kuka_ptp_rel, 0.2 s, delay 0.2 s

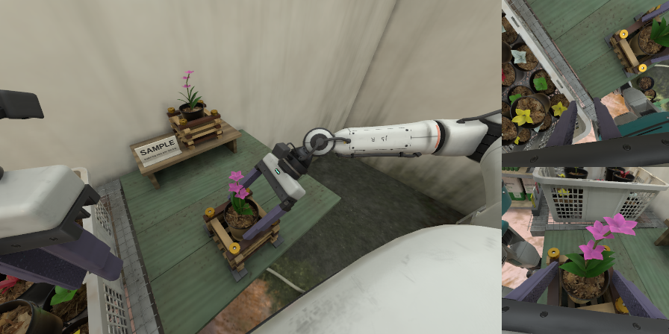R joints 89 73 -102 125 -61 43 -53, 368 -121 916, 5 74 -67, 100 -7 0, 111. L joints 114 38 -82 125 119 -97 -104, 300 119 1049, 0 0 -100, -24 -97 -1, 35. Torso joints 331. Base. Camera 144 -38 1305, 65 -33 -68, -45 -89 0

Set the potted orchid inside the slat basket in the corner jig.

R: PTP_REL {A1 2.17, A2 1.32, A3 2.21, A4 0.53, A5 1.86, A6 3.31, A7 1.28}
